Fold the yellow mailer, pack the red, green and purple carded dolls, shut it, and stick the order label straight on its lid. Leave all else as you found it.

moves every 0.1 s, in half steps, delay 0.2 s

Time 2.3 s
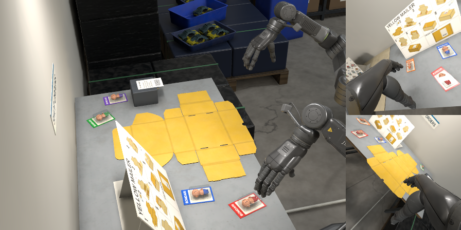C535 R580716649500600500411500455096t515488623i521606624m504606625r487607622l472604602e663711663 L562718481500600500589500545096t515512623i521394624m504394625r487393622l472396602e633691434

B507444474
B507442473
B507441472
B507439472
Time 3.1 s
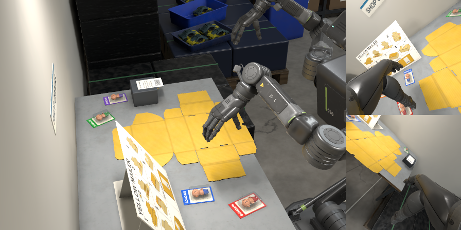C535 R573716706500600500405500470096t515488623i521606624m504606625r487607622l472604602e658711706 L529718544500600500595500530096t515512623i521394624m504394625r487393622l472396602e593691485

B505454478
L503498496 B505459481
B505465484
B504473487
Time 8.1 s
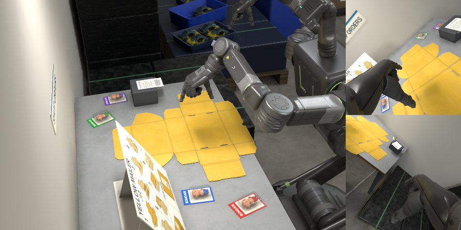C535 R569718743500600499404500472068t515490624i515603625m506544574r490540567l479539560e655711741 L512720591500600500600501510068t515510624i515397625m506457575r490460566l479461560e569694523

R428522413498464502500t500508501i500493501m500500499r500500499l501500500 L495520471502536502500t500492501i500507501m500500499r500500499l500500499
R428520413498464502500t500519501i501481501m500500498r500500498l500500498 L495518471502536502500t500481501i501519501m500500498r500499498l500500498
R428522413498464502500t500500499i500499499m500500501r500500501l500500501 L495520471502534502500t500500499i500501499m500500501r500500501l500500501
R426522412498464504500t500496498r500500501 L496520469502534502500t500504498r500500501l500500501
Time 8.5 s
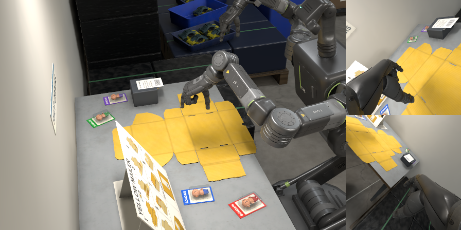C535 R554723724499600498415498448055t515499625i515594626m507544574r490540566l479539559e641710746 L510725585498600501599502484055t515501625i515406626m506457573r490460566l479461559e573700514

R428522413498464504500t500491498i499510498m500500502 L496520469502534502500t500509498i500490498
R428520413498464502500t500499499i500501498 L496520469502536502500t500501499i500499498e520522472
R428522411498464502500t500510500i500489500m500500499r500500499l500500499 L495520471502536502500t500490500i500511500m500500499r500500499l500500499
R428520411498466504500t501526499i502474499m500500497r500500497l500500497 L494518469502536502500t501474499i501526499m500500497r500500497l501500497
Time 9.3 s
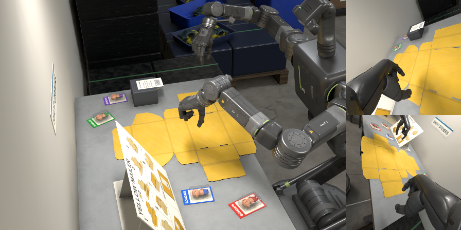C535 R523733688499600494451495413025t516518624i516573624m506544573r490540564l479539558e599709745 L507733573497600504579505438025t516482624i516427624m506457572r490460564l479461558e580711503

R428520413498466504500t500503491i500497493e391504436 L495524471502536502500t500497490i500503492
R428520413500464504500t501505491i501496492e396510427 L495528471502536502500t500495491i500504492
R428522413498464504500t501506494i501497498e398510415 L495528471502536502500t500494494i500503498
R430526413498466504500t500509499i501491498m500500498r500500498l501500498e407510408 L495534471500536502500t500491499i501509498m500500498r500500498l500500498
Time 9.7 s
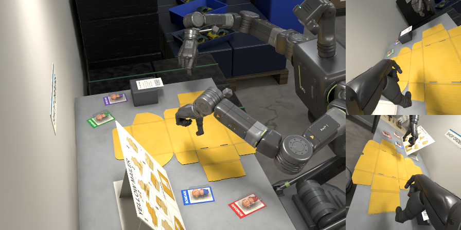C535 R508738670501600493475493403037t515510615i515581613m506544574r490540566l478539560e575710735 L506739568497600506561507421037t515490615i515419612m506457574r490460566l479461559e581716503

R434538417498468502500t500501498i500499499m500500501r500500501l501500500 L493542473500534502500t500499498i500501499m500499500r500500501l501500500
R443556426500472502500t500503498i500497498m500500499r500500499l501500499 L491558479500532502500m500500501r500500501l500500501
R455578440500480502500t501497498i500504499m500500501r500500501l500500501 L490574485502528502500m500500501l500500501
R473596460500490502500t500498499 L491590495
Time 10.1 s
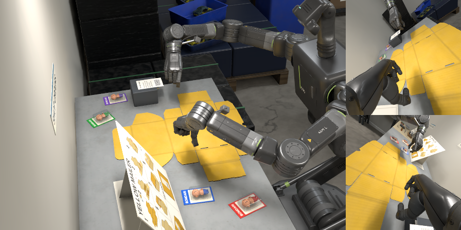C535 R493744653501600492500492400025t515519609i516574609m506544573r490540565l479539559e556712716 L504746562497600508539508408025t516481609i516426608m506456573r490460565l479461558e580720505

R487600478500496502500e490540471 L494590503500506500500
R497572490 L497566506
R503540494 L499538506
R504522497 L501520504
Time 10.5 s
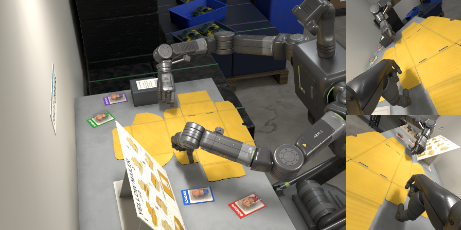C535 R486763643502600492510492401030t516516607i516578608m506544574r490540566l479539559e549720704 L502763560498600509527509404030t516484607i516422608m506456574r490460566l478461560e579729509

R504518497 L502518502e500502502
L502512500e500500502
hold
R502502500
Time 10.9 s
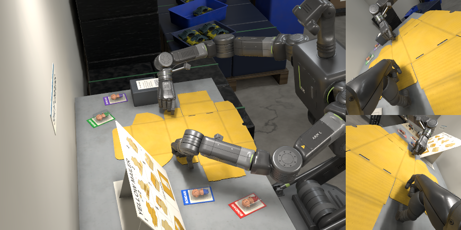C535 R486770642501600492510492401030t516516607i516578608m506544574r490540566l479539560e549723703 L501770562498600509527509404030t516484607i516422608m506456574r490460566l478461560e579731510

hold
hold
R500504500 L500504500
L500506500
R502506498t501499501
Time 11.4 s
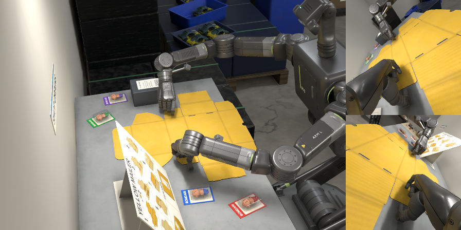C535 R486770642501600492510492401030t516516607i516578608m506544574r490540566l479539560e549723703 L501770562498600509527509404030t516484607i516422608m506456574r490460566l479461560e579731510

Rt500499501 L502506500500500500500t500501501
hold
R502506500
hold
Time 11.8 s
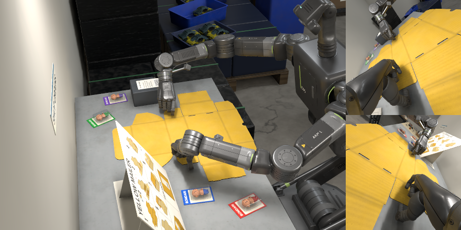C535 R486770642501600492510492401030t516516607i516578608m506544574r490540566l479539560e549723703 L501770562498600508527508404030t516484607i516422608m506456574r490460566l479461560e578731510

R502506496t500498501 L504506502
R507504493 L505506507
R511504489t500498500 L507504511t500502501
R512506487 L506504515t501501500
R511504489t501500500 L506504513
R509502493 L505502509
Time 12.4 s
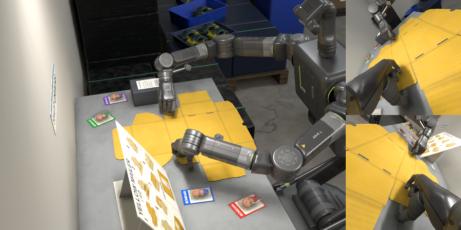C535 R486770641500600492510492401031t515514607i516578608m506544574r490540566l479539560e549723703 L502770562498600508527508404031t515485607i516422608m506456574r490460566l479461560e578731510

R507496495 L503496504t502500500
R505490495t503501500 L503488504
R505480495 L503480506
R507470493t502502499 L503470506
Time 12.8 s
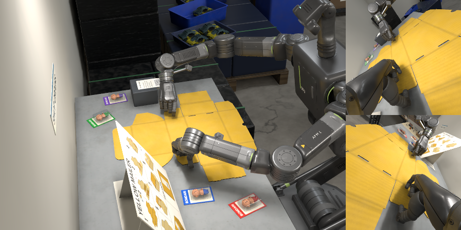C535 R487770640501600492510492401032t515514608i516578608m506544574r490540566l479539560e549723703 L502770564498600508527508404032t515486607i516422608m506456574r490460566l479461560e578731510

R507464489 L503464510t501498499
R506462483t500503498 L502462516
R507458475t499503498 L499460526t500497499
R509456463 L498458536t500496498
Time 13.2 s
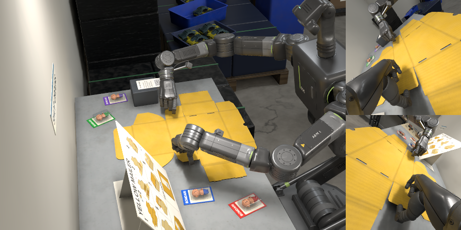C535 R488766640501600492510492401032t518514608i516578608m506544574r490540566l479539560e549722704 L502766564498600508527508404033t517487608i516422608m506456574r490460566l479461560e578730510

R512460449t498504498 L494462550
R514470435e487484474 L490470563t499495498
R515488423t498504498 L489490575
R516512419 L486512579t499497499e472498545
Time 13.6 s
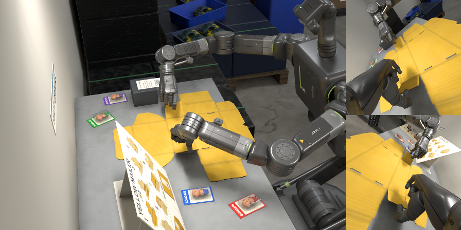C535 R489757635500600492510492401032t517514607i516578608m506544574r490540566l479539560e548718702 L501757569497600508527508404032t517486607i516422608m506456574r490460566l479461560e575726512

R512534433490498497500t500504500i500496500 L488532565510500501500t501496500i501504500
R507548461476500495500 L491546539524500505500t501499501
R502552484464500496500t500497502i500495500 L496554516533500508500t501501502i501505500
R505538493462500497500t500497501i501495500 L503540506537500511500t500504501i501505500
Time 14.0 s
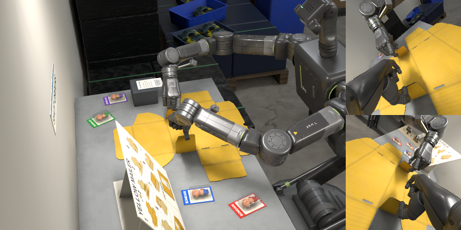C535 R492755620501600490511490401023t516523605i516577608m506544574r490540566l479539560e545717696 L499755584497599510527510404022t516477605i516423608m506456574r490460566l479461560e570724521

R510534497468500498500i501495500 L510536503533500510500i500505500
R508532499474500497500i500495500 L508532503525500507500i500505500
R506508499490502499500t501500500i500504500 L506510503510500503500t500501500i499496500
R512476499512500501500i499505500e495470505 L509476505486500496500
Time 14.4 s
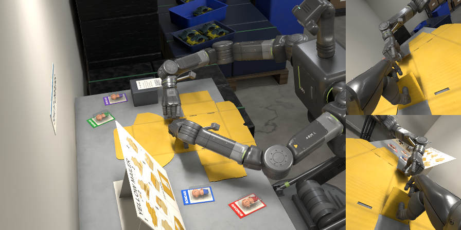C535 R492765617504594467510467406023t516519606i517571608m506544574r490540566l479539560e548730699 L498765587491594532525533409023t516480606i517429608m506456574r490460566l479461560e575738518

R529450508528500503500t500497501i499508500 L530450502473500493500t499503500i499492499
R550440522532500504500t499495501i499505500 L555438495469500492500t499504501i499495500
R570452541528500503500t500495501 L580452486475500493500t500504501e516454450
R578468552520500502500t500498500 L593468479482500496500t501501500
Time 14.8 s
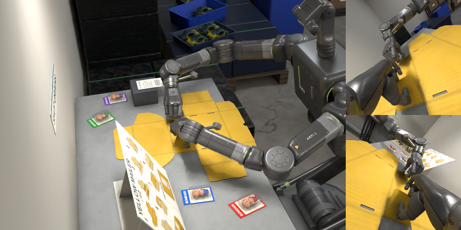C535 R494762617503596471510471405025t516519607i516575608m506544574r490540566l479539560e549726701 L500762588492596528526529408026t516482606i516425608m506456574r490460566l478461560e575735517

R583486561512500499500 L600486472489500495500
R583498563508500499500e553488573 L601498468492500497500
R582506567506500499500t500501500e561490574 L601506466494500497500
R581510566e566492569 L601510466496500498500
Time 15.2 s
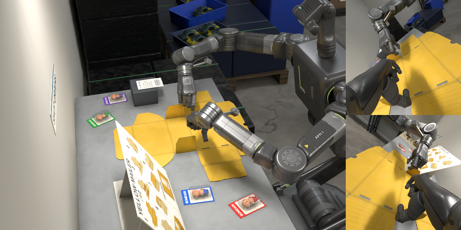C535 R509755628501599486510486401031t516515607i516578608m506544574r490540566l479539560e555719715 L518755583496599514527514405030t516485607i516422608m506456574r490460566l479461560e582729505

R580514568504498499500 L601514464
R580514568 L599514464498500498500
R577528562504500499500 L592530469496500498500
R564548550 L579550478
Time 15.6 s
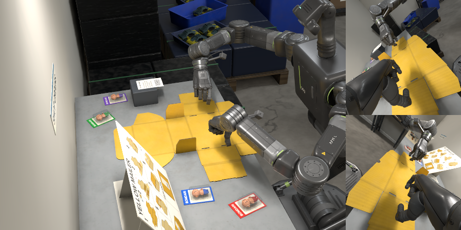C535 R526757642501599489510489401030t516516607i516578608m506544574r490540566l479539560e569717730 L539757576496599510527511404030t516484607i516422608m506456574r490460566l479461560e596729492

R544554532502500500500 L554554486498502498500
R523540513 L525542493e523506491
R506526499 L506528501
R500522496 L500522504
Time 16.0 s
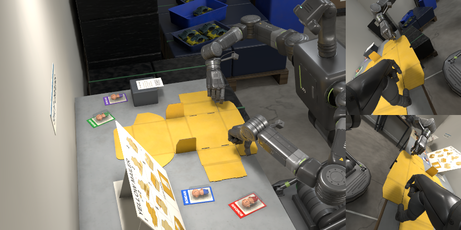C535 R539766653501600491510491401030t516516607i516578608m506544574r490540566l479539560e583717739 L555766571497600509527509404030t516484607i516422608m506456574r490460566l479461560e609731485

R500518496 L501516504
L502506500
hold
Lt500501500
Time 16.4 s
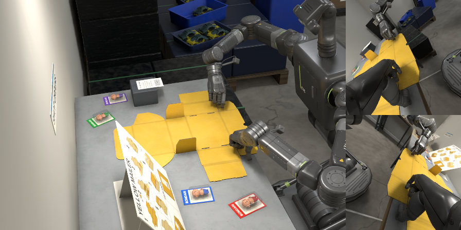C535 R540770653500600491510491401030t516516607i516578608m506544574r490540566l479539560e583718739 L555770572498600508527509404030t516484607i516422608m506456574r490460566l479461560e610732485

Rt500499500 L500504500
hold
R505504495 L502504502
R507504491 L501504504
R509504489t501499500 L503504506
R509504489 L505504509
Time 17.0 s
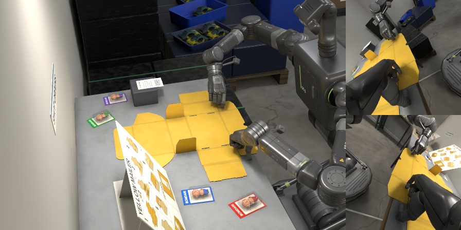C535 R540770653500600492510492401030t515516607i516578608m506544574r490540566l479539560e583718739 L555770572498600508527508404030t515484607i516422608m506456574r490460566l479461560e610732485

R509504489 L505504509t501501500
R509504489 L505504509
R507502491t502500500 L503502506t502501500
R507498493 L503498504
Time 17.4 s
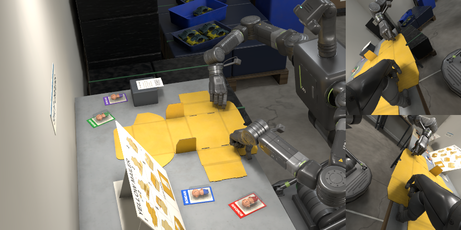C535 R541770651500600492510492401030t515515607i516578608m506544574r490540566l479539560e583718739 L556770573497600508527508404030t515484607i516422608m506456574r490460566l479461560e609732485

R507492495t503501500 L504492502
R505484495 L503484504t502499500
R505476493 L503476506
R505470491 L501468508
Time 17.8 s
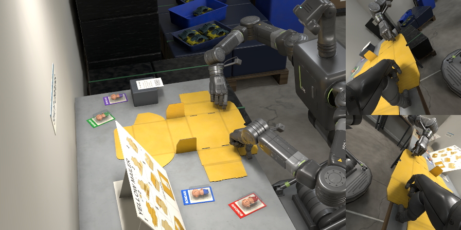C535 R542770650501600492510492401031t516514608i516578608m506544574r490540566l479539560e583718739 L556770573498600508527508404032t516486607i516422608m506456574r490460566l479461560e609732485

R506464485 L498464514t500497499
R505462478t499503498 L498462520
R508460471t499504498 L497460528
R509460459e472490484 L495460540t499495497
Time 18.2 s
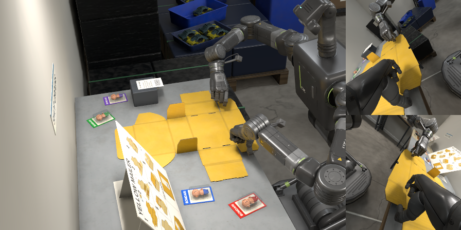C535 R542765649500600492510492401033t518513608i516578608m506544574r490540566l479539560e582717738 L556765574498600508527508404033t517487608i516422608m506456574r490460566l479461560e607731486

R513466443t498505498 L491466555t499494497
R515478429t498506498 L489478569
R516500421 L487500577t499495498
R513522423496498498500t499504499i500498500 L485522575504502499500t500497499i500502499e448516544
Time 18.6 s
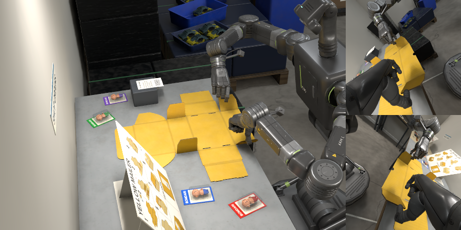C535 R543756643500600492509492401032t517513608i516578608m506544574r490540566l479539560e578715736 L555756580497600507527508404032t517486607i516422608m506456574r490460566l479461560e600728489

R507540446482500496500t501502501i501496500 L488540551518500502500t501498501i500504500e490534517
R503548472468500494500t501499502i501495500 L493548525531500508500t501501502i501505500
R505542489462500495500t501497501i501495500 L501542510537500511500t500504501i500505500
R509538495464500498500i500495500 L505538505535500510500i501505500
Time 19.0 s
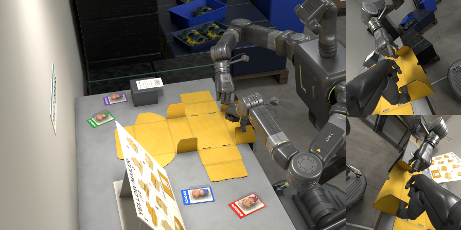C535 R546757629501599489510489401023t516521605i516576608m506544574r490540566l479539560e569718729 L552757594497599511526511404023t516478605i516424608m506456574r490460566l479461560e590730497

R506536497470500498500i501495500 L506536503529500508500i501505500
R500526496480500500500t500499500i499503499 L500526502519500506500t502501501i500497500
R497492496502500500500 L496492500498500500500
R492460501522500503500i499505500e473470487 L493460495479500493500t501501501i499494500
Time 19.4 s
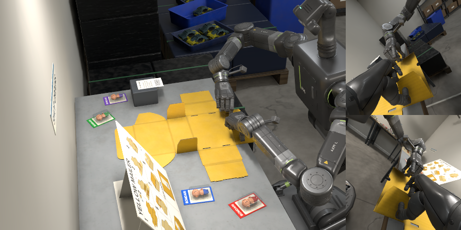C535 R547766627504594465509465407022t516520606i517570608m506544574r490540566l479539560e576725734 L552765597491594534525535410023t516481606i517430608m506456574r490460566l479461560e601742493

R477442521532500504500t498495501i499506500e475456491 L488442470471500492500t498504501i499494500
R466446548530500504500 L485446440471498492500t498504501
R455460571524500503500t500497501 L484460415476500495500
R449476584516500500500 L484476401484500496500t500501500
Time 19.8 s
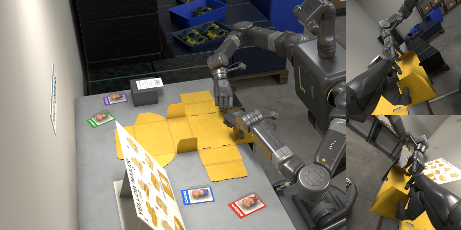C535 R544760628502597474510474404026t516518606i516575608m506544574r490540566l479539560e573721732 L550760595493597525526526407027t517482607i516424608m506456574r490460566l479461560e596736494

R443490588510500499500 L480494397490500497500
R441502587506500501500 L476504396494500497500
R441508587506500501500 L476508396496500498500
R441510587506500501500 L476510396496500500500
